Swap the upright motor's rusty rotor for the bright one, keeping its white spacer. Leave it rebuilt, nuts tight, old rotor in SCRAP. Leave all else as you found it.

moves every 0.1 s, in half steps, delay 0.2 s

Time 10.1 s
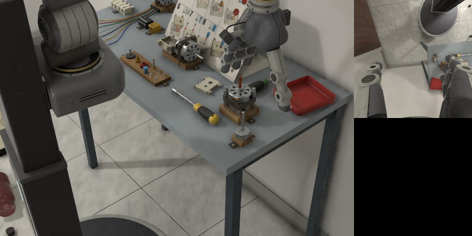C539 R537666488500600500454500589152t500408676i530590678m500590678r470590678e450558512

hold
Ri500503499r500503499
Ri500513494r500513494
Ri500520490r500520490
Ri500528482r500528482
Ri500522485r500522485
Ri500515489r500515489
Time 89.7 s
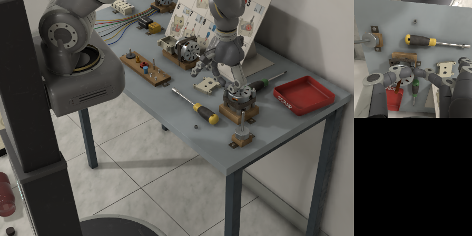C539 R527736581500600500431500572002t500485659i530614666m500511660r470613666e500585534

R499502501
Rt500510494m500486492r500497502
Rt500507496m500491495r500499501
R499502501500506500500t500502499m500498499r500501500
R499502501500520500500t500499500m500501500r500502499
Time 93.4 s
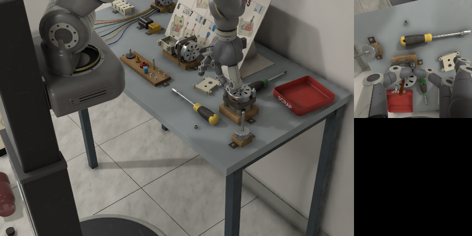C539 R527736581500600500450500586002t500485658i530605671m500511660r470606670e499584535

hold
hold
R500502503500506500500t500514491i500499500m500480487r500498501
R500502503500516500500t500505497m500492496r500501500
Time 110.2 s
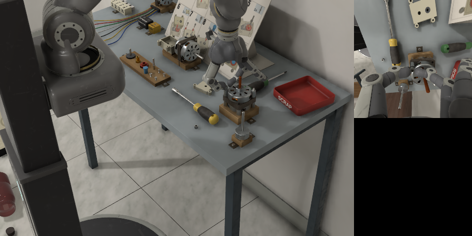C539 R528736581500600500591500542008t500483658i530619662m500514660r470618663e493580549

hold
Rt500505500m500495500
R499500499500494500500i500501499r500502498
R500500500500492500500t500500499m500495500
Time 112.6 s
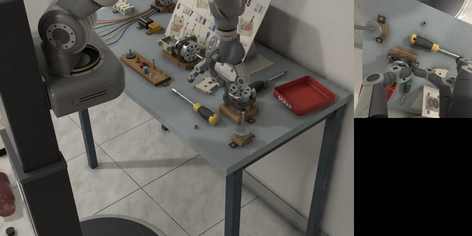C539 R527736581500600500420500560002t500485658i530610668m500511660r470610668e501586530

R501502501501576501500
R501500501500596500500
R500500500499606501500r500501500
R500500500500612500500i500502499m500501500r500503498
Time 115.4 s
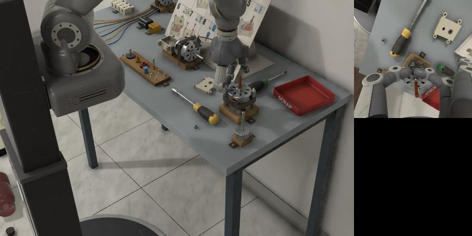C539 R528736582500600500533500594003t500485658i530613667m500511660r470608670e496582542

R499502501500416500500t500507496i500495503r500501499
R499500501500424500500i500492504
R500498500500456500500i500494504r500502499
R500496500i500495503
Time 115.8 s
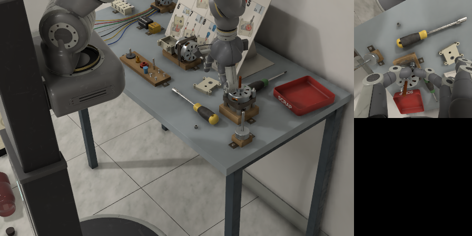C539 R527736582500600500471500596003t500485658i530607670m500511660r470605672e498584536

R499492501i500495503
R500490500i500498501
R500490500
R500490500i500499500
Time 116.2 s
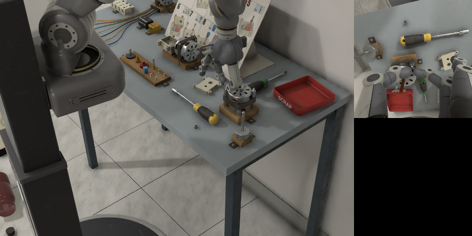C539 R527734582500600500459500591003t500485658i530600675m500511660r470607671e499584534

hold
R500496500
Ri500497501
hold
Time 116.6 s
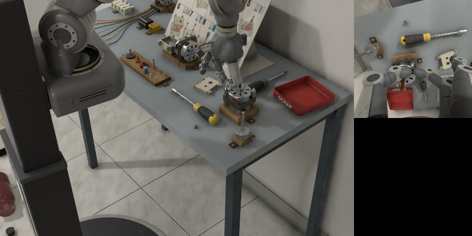C539 R527733582500600500460500592003t500485658i530598675m500511660r470607671e498583533

hold
R486494499501496501500t500506497i500498501
R469492496503490503500t500505497m500492496
R448510493504486502500m500493496
R432532491506482503500m500494497
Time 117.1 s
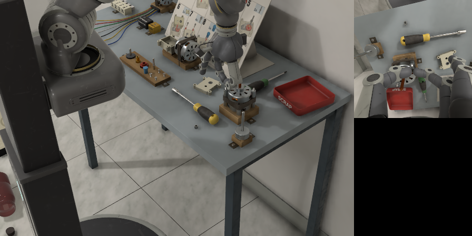C539 R526732582500600500459499591003t500485658i530596676m500511660r470607671e497582533

R423544492507478505500t500504498
R420548492507476505500
R416550490507476505500i500501499m500495497e516516526
R420550492507478505500e514518542
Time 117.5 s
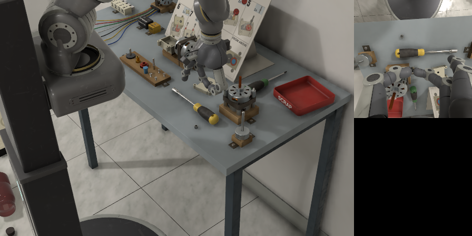C539 R513738580497600504447495585002t500485658i530595677m500511660r470607671e497582533

R438552494507482505500i500502499r500502499e509520567
R459554497503488503500i500503499e506524589
R476548497501494501500i500503499r500502498e495524602
R489538499e482520605
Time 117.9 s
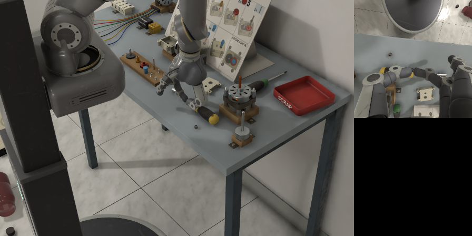C539 R496749578493599509434489574002t500485658i530595676m500511660r470608671e499586544

R496526498i500501499m500495498r500500499e480516585
R504518499499500499500t500503498i500501499r500496502e484512563
R503510500r500494503
R500504500r500493504
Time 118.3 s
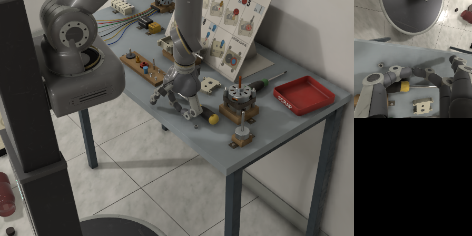C539 R492757578492599509432487572002t500485658i530598675m500511660r470609669e497590564

hold
R500502500
hold
hold
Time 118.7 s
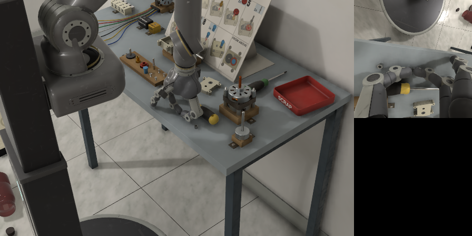C539 R493759578492599509432488572003t500485658i530599674m500511660r470602673e496591568

Rt500502499m500496498r500499500
Rt500501500m500499500r500499500
Rt500499500m500501500r500501500
Rt500497500m500503500r500501500
Rt500496500m500504500
Rt500495500i500502499m500506500r500501499
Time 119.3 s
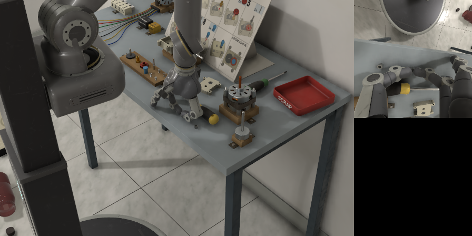C539 R493759578492599509432488572003t500485658i530599674m500512660r470601673e496592569

Rt500487501i500513493m500513500r500512493
Rt500489501i500519488r500516490
Ri500519487r500516489
Rt500496500i500514490r500511491
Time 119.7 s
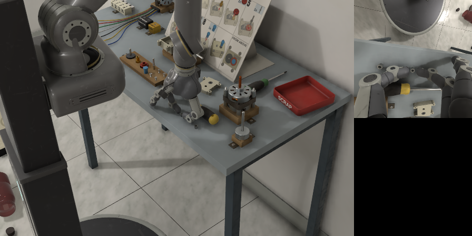C539 R493759578492599509432488572015t500480658i530602673m500518660r470604672e496592569

Ri500509493r500509493
Rt500499499r500506495
Rr500504497
Ri500503497
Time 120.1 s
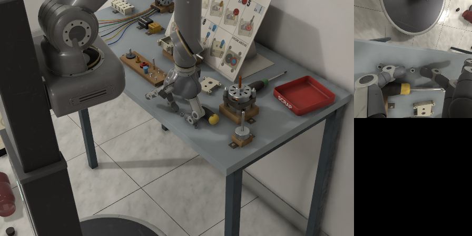C539 R493759578492599509432488572031t500472658i530623658m500526661r470621660e496592569

Rr500501499
hold
R500496500
R500484500r500502498
R501474499500502500500i500504496
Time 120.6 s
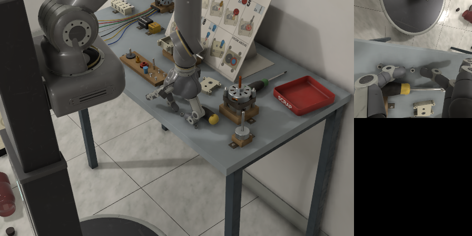C539 R493759578492599509432488572032t500471657i530622660m500526661r470624658e496592569

R507468499500506500500
R520468501500516500500
R533466500499524499500i500503497
R534468502499528499500
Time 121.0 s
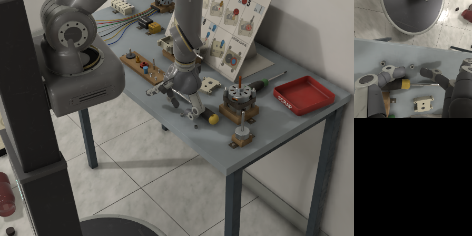C539 R493754578492599508433489574032t500471657i530622660m500526661r470622659e499588555

R547462504497540500500
R568450503496556498500
R583442503496566498500i500503497
R586440506494570500500
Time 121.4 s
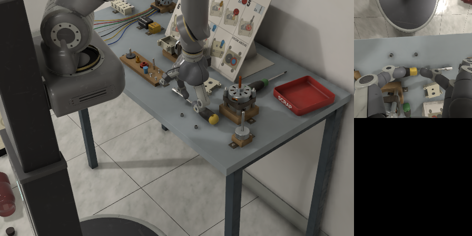C539 R500747578495600508448490585032t500471657i530621660m500526661r470622659e499585539

R586440506493570501500
R586440506492568500500i500503497
R586448506493568501500
R583458505494566500500
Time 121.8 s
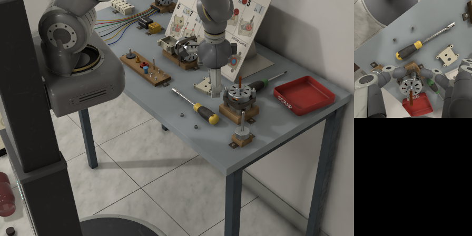C539 R520733579499600505503495600032t500471657i530620661m500526661r470623659e494579532

R563492505496550501500i500503497
R531540502497524500500
R507564499i500503497
R497556500i500503497
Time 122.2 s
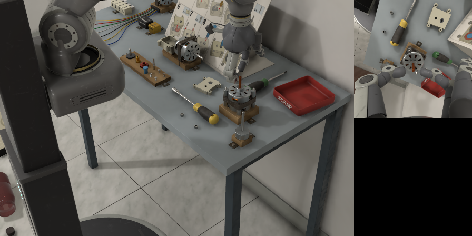C539 R537725580500600500548500588032t500471657i530619662m500526661r470623659e494580535

R497534500i500503497
hold
R500502500i500505496
Ri500506495
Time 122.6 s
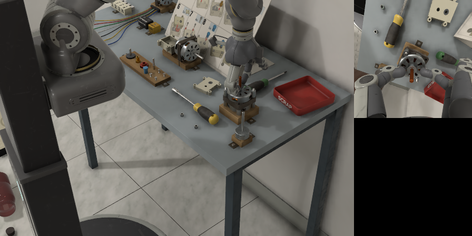C539 R538736580500600500550500586032t500471657i530616664m500526661r470623659e500586538

hold
Rt500505500i500507494m500494499r500502498
hold
hold
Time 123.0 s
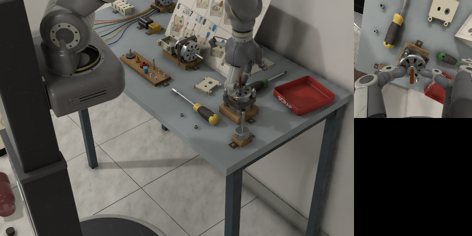C539 R538737580500600500550500587032t500471657i530618663m500526661r470623659e500586539

Rt500503500m500495500
Rt500503500m500495500
hold
Rt500503500m500495500
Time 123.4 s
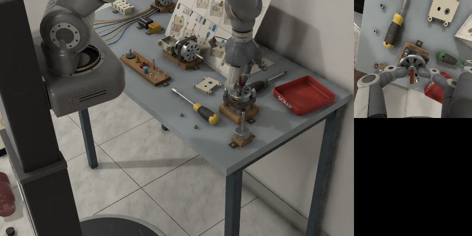C539 R538736580500600500550500587021t500476658i530624657m500520660r470622660e500586539

Rt500499500m500499500
Rt500502499i500499501m500496498r500502498
Ri500496503m500496497r500499500
R500498500t500504498i500495504m500495497r500498502
R500494500i500495504r500498501
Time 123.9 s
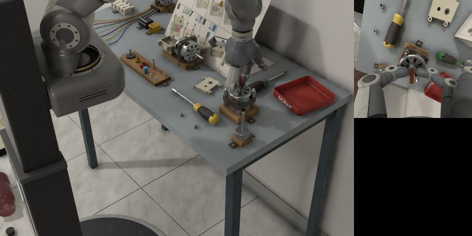C539 R538736580500600500550500587016t500477658i530624657m500516660r470621660e500586539

R500482500t500503499i500493505m500496499e495492486
R500464500i500492506m500495498r500500499e485482481
R500444497t500504498i500492506m500494498r500501499
R500426500t500505498i500492505m500493497r500502499
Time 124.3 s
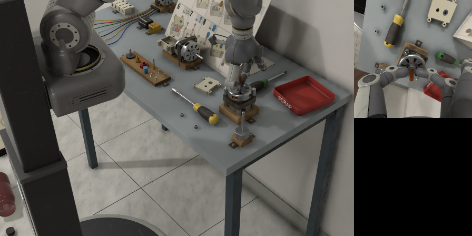C539 R538735580500600500550500587015t500478658i530618662m500516659r470615665e500585537

R494414503501496501500t500506498i500493504m500492497r500502499
R481410503501486501500t500507497i500494504m500491496r500501499
R460438509499470501500i500494503m500490495r500498501
R433492518499450501500t500508496i500494504m500488494r500498501
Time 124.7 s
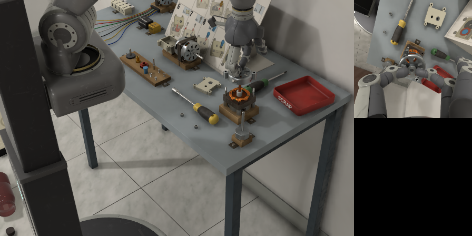C539 R537717581500600501548499588014t500478658i530607670m500516660r470614666e491577533

R415536523499438501500i500494503r500499500
R414554521500436500500i500494503m500487494r500501499
R414556521501436501500
R414556521501438501500i500496502r500503498
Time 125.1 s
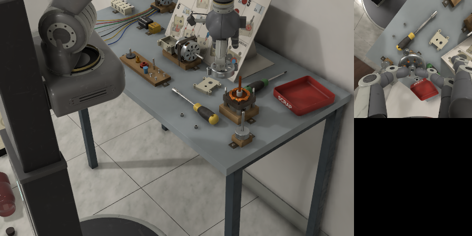C539 R522717584500600500511500599014t500478658i530601673m500516660r470606672e485572533

R414556521500438500500
R413556523500436500500e519520548
R411556521500438500500
R415556520500438500500i500498501m500487493
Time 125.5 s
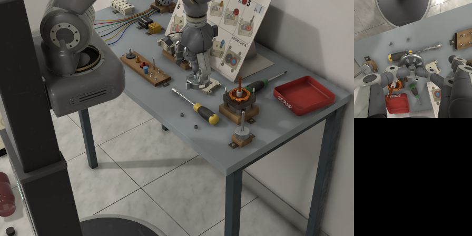C539 R504730589500600500463500593014t500478658i530596676m500516661r470604673e488574540

R418554520500440500500
R424552518500446500500
R444548513500460500500e496530576
R469546507500478500500
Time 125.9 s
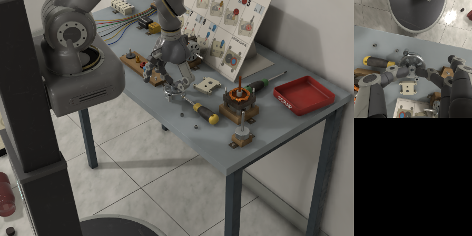C539 R485742593500600500425500566014t500478658i530595676m500516661r470604673e490580556

R489538502501490501500
R497524500
R501514499
R500508500
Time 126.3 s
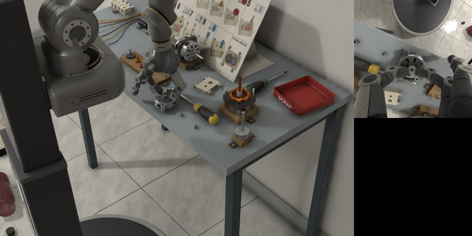C539 R479751595499600500415500553014t500478658i530595676m500515661r470604673e490587570

R501504501
hold
hold
Rt500506497m500490495r500503498
Rt500502499m500497499r500501499
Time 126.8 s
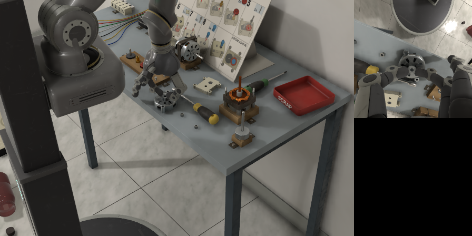C539 R479753595499600500415499553014t500478659i530595676m500515661r470604673e492588571

Rt500499500m500501500r500501500
Rt500498500m500502500
Rt500496500m500504500
Rt500495500m500505500r500501499
Rt500495500i500515492m500508500r500510493
Rt500498500i500519489r500514490
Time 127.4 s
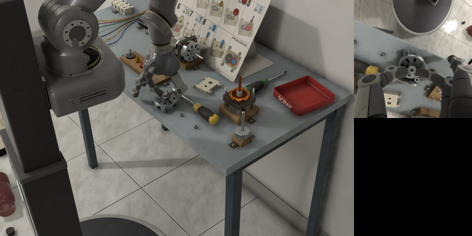C539 R479753595499600500415499553019t500476658i530595676m500518661r470604673e492589571

Ri500524485r500514490
Ri500516489r500512490
Ri500512491r500508493
Rr500506495
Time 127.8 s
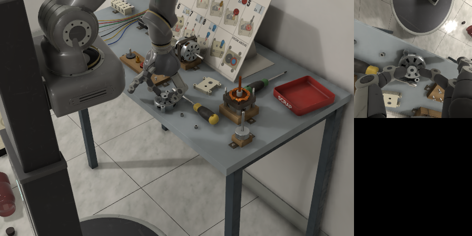C539 R479753595499600500415499553028t500473658i530615665m500524661r470617663e492589571

R500496500i500504497
R501478499500502500500
R506458497500506500500t500500499
R527444491500520500500i500502498
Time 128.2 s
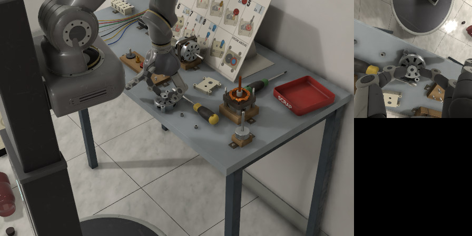C539 R479752595499600500416499554029t500473658i530624658m500525661r470625657e492588571

R555440486500538500500
R580448478500556500500
R593458475499568501500
R600462477499574501500
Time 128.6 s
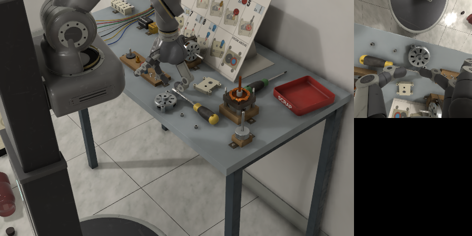C539 R485741593500600500425500566029t500473658i530623659m500525661r470625657e489580559

R602464475500574500500
R603464474500572500500
R602462475500572500500
R600462474500572500500
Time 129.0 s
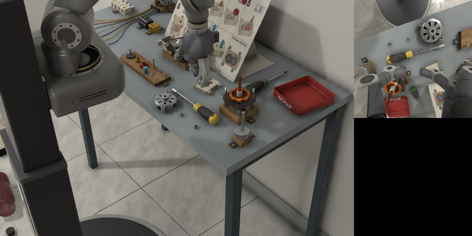C539 R509732587500600500477500597029t500473658i530623659m500525661r470625657e490577543

R599466475499570499500
R586490479499562499500
R569520484500548500500
R540554491500528500500e542542508
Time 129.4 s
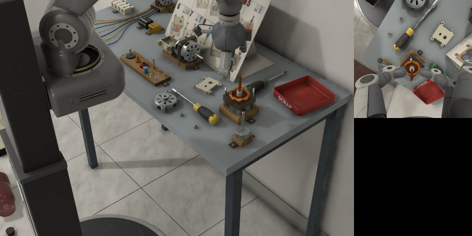C539 R529724582500600500524500597029t500473658i530623659m500525661r470625657e491577536

R513574496e545546516
R497566500e533536519
R496546501
R497524500
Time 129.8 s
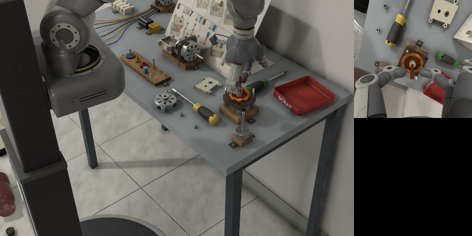C539 R538736580499600500547501588029t500473658i530623659m500525661r470625657e500585537

hold
hold
R500498500
hold
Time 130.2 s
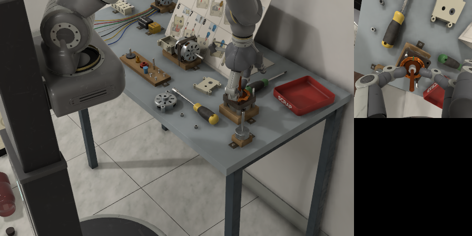C539 R538741580499600500546500589029t500473658i530623659m500525661r470625657e503589540

hold
Rt500505500i500502498m500494499
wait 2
Rt500503500m500495500
Rt500503500m500495500
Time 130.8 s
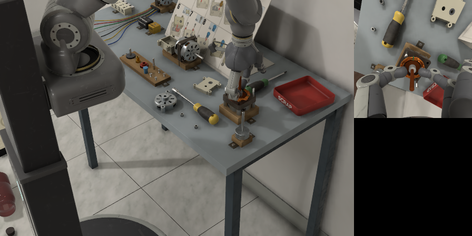C539 R538740580500600500546500589022t500476658i530622659m500521660r470625657e502589540

Rm500495500
Rt500504500m500495500
Rt500504500m500495500
Rt500501500m500500501
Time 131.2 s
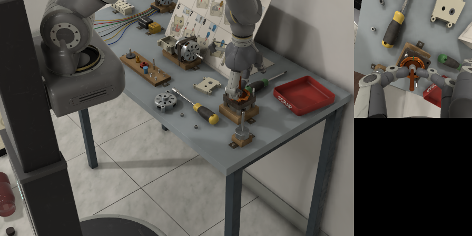C539 R538740580500600500546500589014t500479658i530622659m500516660r470625657e502589540

Rt500500499i500502498m500497498
Rt500502498i500498501m500495497r500496503
Ri500495504r500493506
R500498500t500503499i500495504m500495498r500492506
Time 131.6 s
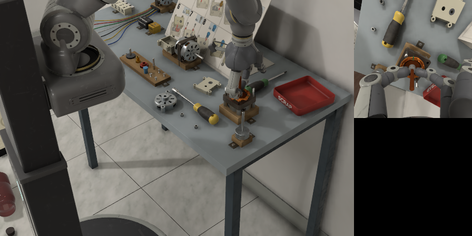C539 R538740580500600500546500589011t500480658i530622659m500514661r470625657e502588540

R500494500i500497502r500492506
R500484500t500503499i500499501m500495498r500492506
R500468500t500504498i500498501m500494497r500492505
R499450499i500499501r500492505
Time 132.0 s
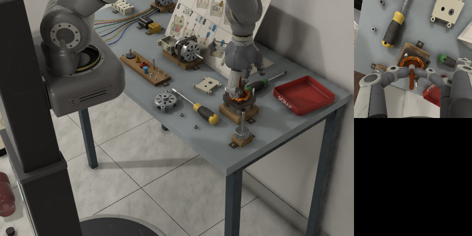C539 R538739580500600500546500589009t500480658i530612668m500513660r470615665e502588539

R500434500i500498502r500492505
R500426492500504500500i500495503r500492505
R498426477500510500500i500497502r500492505
R497442452499520501500r500493504
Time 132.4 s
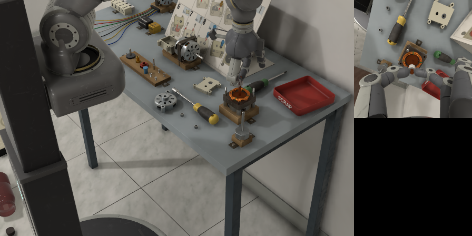C539 R538727580500600500547500589009t500480658i530611669m500513660r470606671e496582537

R497470425500532503500
R496492409501542501500
R496498404500544500500
R496498412499540501500
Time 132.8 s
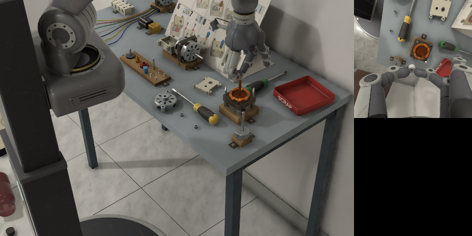C539 R538717567500600500562500578009t500480658i530605672m500513660r470598675e487573530

R495500423499534501500
R497508443500524500500
R499518469500514500500
R499518487
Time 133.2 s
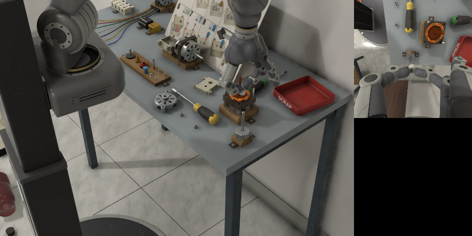C539 R537717549500600500582500557009t500480658i530605672m500513660r470598675e482570524

R501510499
R500504500
hold
hold
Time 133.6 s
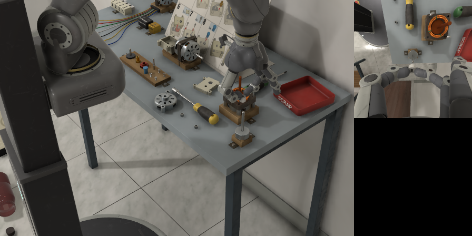C539 R537720547500600500584500554009t500480658i530605672m500513660r470598675e483571523

hold
R503518500e514512495
R504538499e530522497
R504540499e531522502
R503532500e522518504
